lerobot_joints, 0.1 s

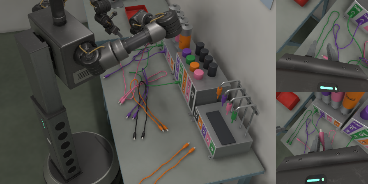R joints 114 25 -113 130 -57 -29 -15, 528 -104 284, 57 27 -77, 43 -90 0, 15. L joints 94 33 -111 124 -71 -43 -1, 536 221 158, 57 0 -82, 0 -100 0, 34. Torso joints 785. Base. Camera -487 -1296 1420, 44 56 -70, 79 -62 -1
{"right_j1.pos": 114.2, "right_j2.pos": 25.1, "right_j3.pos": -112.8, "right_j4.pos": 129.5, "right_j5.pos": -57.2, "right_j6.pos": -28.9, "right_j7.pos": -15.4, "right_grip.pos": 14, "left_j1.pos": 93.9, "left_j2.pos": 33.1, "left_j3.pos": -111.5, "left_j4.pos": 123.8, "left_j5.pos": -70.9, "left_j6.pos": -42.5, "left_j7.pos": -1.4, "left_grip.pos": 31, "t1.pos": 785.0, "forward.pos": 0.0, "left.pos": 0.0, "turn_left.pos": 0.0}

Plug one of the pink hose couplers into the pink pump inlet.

{"right_j1.pos": 119.6, "right_j2.pos": 33.4, "right_j3.pos": -114.8, "right_j4.pos": 134.8, "right_j5.pos": -59.9, "right_j6.pos": -23.2, "right_j7.pos": -12.9, "right_grip.pos": 0, "left_j1.pos": 94.0, "left_j2.pos": 33.0, "left_j3.pos": -111.5, "left_j4.pos": 123.9, "left_j5.pos": -71.1, "left_j6.pos": -42.4, "left_j7.pos": -1.2, "left_grip.pos": 31, "t1.pos": 784.2, "forward.pos": 0.0, "left.pos": 0.0, "turn_left.pos": 0.0}
